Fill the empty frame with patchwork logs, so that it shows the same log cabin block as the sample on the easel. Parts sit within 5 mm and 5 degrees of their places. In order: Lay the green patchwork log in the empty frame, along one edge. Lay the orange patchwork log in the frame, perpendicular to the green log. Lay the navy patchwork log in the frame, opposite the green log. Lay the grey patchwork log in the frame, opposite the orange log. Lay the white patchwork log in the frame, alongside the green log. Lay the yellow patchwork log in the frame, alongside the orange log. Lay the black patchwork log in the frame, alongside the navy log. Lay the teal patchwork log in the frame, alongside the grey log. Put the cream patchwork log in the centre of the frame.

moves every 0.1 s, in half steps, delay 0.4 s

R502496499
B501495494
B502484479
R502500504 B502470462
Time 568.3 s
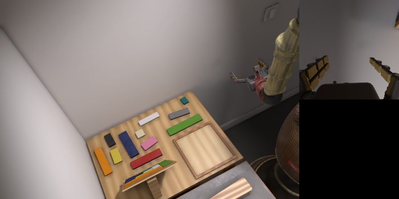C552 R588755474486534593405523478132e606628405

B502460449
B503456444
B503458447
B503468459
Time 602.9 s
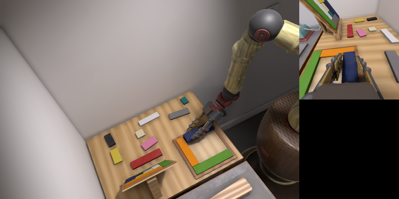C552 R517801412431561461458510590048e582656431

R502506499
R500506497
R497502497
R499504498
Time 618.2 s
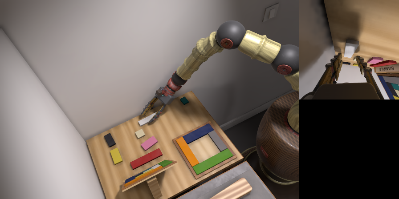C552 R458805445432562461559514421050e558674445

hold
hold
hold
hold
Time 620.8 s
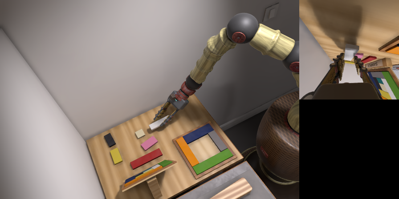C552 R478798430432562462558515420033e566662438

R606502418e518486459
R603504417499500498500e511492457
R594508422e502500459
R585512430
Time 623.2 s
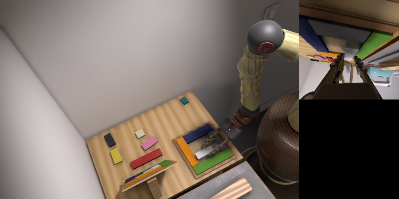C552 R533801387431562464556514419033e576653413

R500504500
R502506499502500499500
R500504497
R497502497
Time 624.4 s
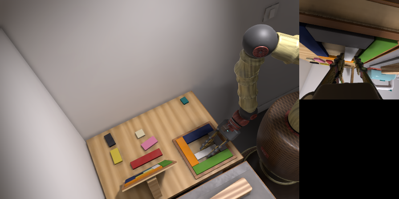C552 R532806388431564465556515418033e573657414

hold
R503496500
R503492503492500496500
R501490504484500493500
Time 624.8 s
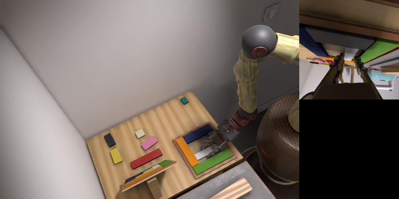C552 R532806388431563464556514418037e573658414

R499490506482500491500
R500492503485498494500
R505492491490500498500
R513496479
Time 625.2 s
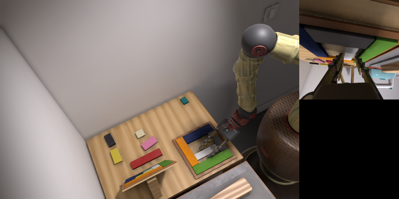C552 R532805388432563462556510418040e573658415

R515496474500500500500
R512498480
R507496486
hold
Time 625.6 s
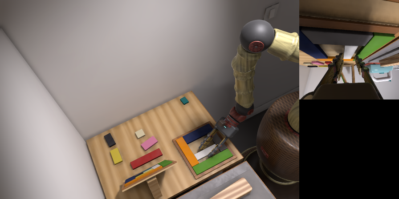C552 R532804387435562456556500417040e573657420

R502496499
R502498499
hold
hold
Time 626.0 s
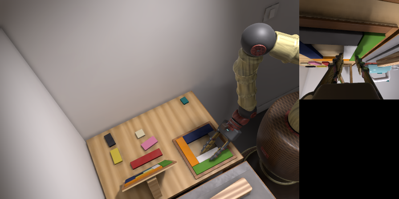C552 R534804384435562456556500417041e572657416

R502492499
R501486502
R501478502
R498474501502498499520
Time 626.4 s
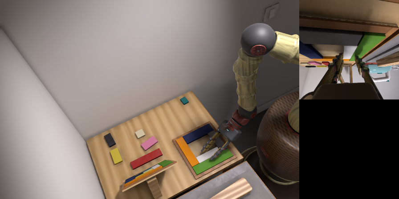C552 R534804384435562456556500417041e572657416

R480478504510492500500
R454486507521484503500
R428490513531476503500
R410490520538472502500
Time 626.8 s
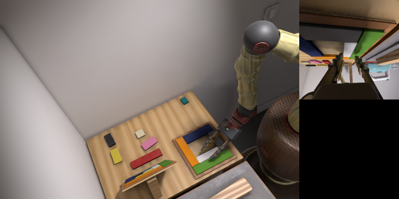C552 R534801384435562456556500417040e574655416

R393486524547472500500
R381484526556472498500
R374482524559474496500
R372482520559478496500
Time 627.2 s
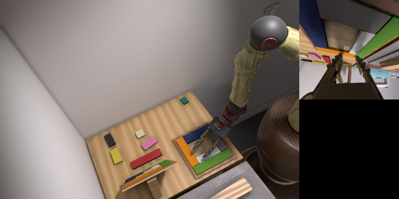C552 R521799386440569459567515428048e578649413

R372484518559482496500
R372486515560484494500
R371488510560486494500
R370490509557488494500
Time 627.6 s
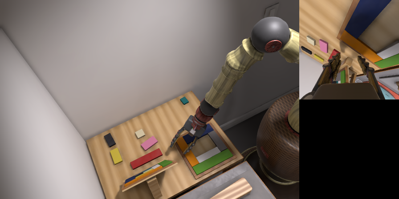C552 R495797391449583478581537454060e577645406

R370492509553488492500
R371496508552486491500
R371502508548482489500
R376508507542480488500
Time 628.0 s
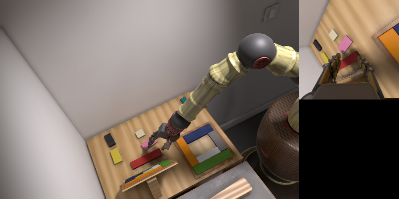C552 R466796395455589510587546484060e565650395

R386512506535478489500
R399514503529478491500
R419512502522478495500
R439514498516482497500
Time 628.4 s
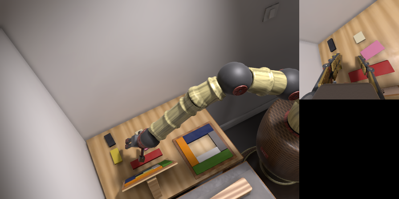C552 R437796396460584536591539511060e550669386

R462510498510486500500
R479506497506490501500
R492502499
hold
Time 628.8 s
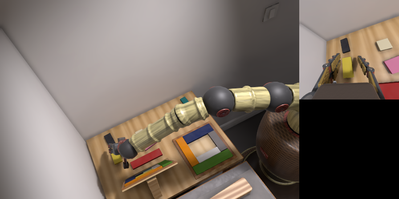C552 R417799397460579546591527532060e538693382

hold
hold
R504510499
R506524498
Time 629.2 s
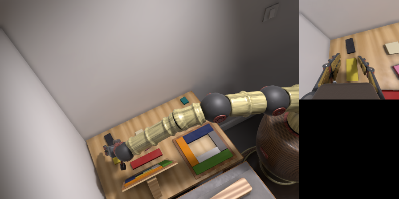C552 R412800397458578547589526538060e536701382

R506528498
R504522499500498500475
R506514501
R506508501
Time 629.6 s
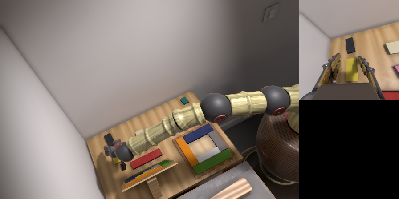C552 R412802396458578547589526538060e536702382

R503500500
hold
hold
hold
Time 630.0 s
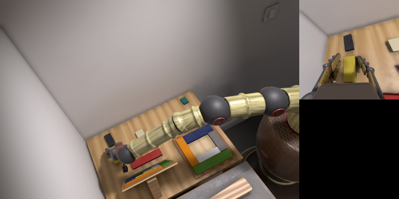C552 R412807396457578547589526538060e535705381

hold
hold
hold
R506494501500500500490
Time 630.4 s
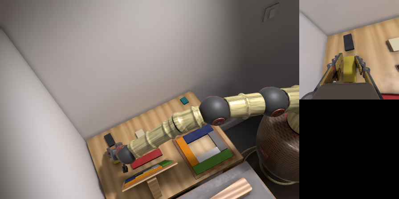C552 R412808396457578546589526538044e535706381

hold
hold
hold
hold
hold
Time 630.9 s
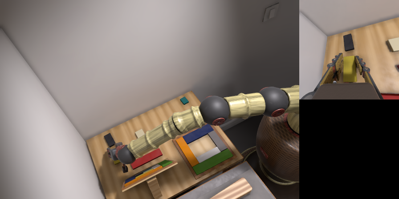C552 R412808396457578546589526538043e535705381

hold
R503490500
R503484500
R504476502
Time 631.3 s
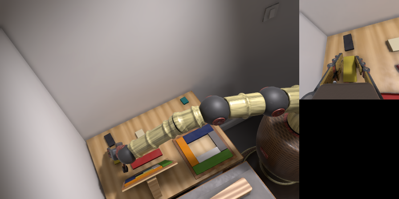C552 R412808396458578546589526538043e535705381

R508472504
R520472512
R539478522
R562480531499496498500
R582476539499492498500
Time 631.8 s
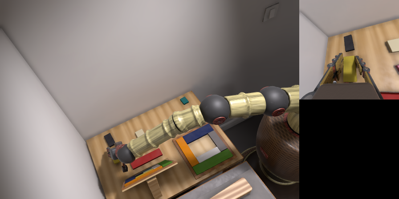C552 R412805396457578546589526539043e535703381

R602472545499490498500
R621474546499488498500
R631476542500488497500
R635480534502490499500
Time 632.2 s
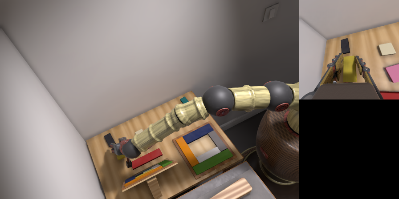C552 R420801400457578546588526540043e539690384

R636486520502494499500
R639494507
R638500495
R638506485500506497500
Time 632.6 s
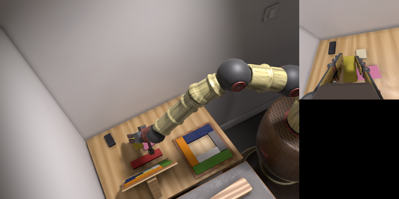C552 R445796410452578540584527548043e552666391

R635510474500508497500
R631514467502508499500
R623516466502506499500
R611516468502506499500
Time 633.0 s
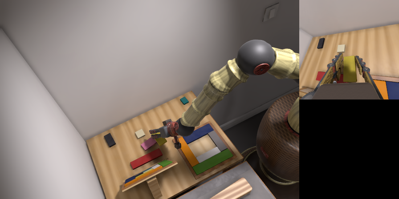C552 R475794412451578539582527551043e567652392

R590514475500508500500
R569512480
R547508487499504498500
R528504493499504498500
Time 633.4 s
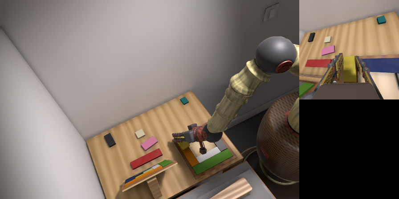C552 R503797405453578542584526547043e577647386

Re506510495
R504500502
hold
hold
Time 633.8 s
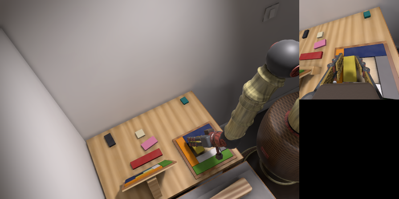C552 R519800400454578543586526544043e582647381

hold
hold
hold
R498498501
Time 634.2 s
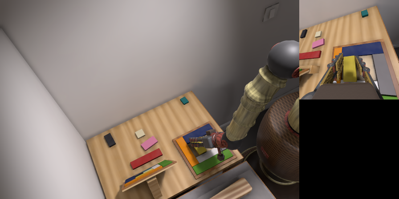C552 R521801400455578544587526543043e583647381

hold
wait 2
R499502506499502498500
R498504507495504497500
R498504504492502496500
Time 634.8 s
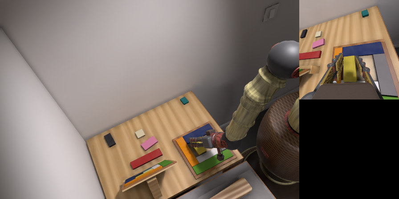C552 R520801400455578544587526543043e583647381

R501502504493500498500
R503504503496500498500
R503506503
R500506503
R500504503
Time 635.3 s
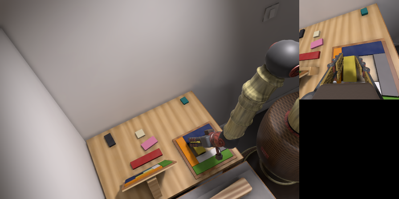C552 R520802401458580542588525541043e582647382

R501506502504500502500
R503510500509500505500
R503510500509500505500
R500504500505500503510
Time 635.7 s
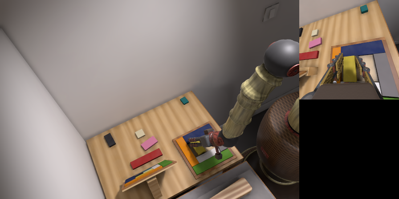C552 R520803401458581541588525540043e581648383

R501498502501500502508
hold
hold
hold
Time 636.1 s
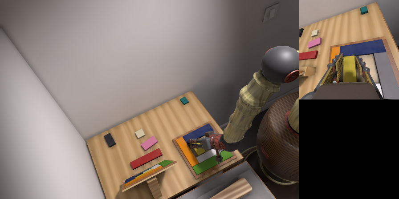C552 R520806401456578545588525541043e579651380

hold
R504498499
R513494481497500505500
R519488466495500509500
